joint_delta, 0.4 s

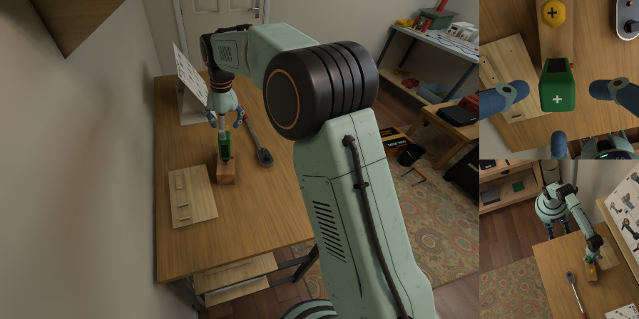R joints -9 33 68 -1 73 146, 584 92 248, 0 0 -100, -72 -69 0, 65, tips 0 -41 143, 35 20 143, -35 20 143. Torso joints 302. Base. Head -16 48. Camera 46 189 702, 64 -18 -74, -27 -96 0

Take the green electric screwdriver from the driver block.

R500529564499406502499i500500500m499500500 B500500500
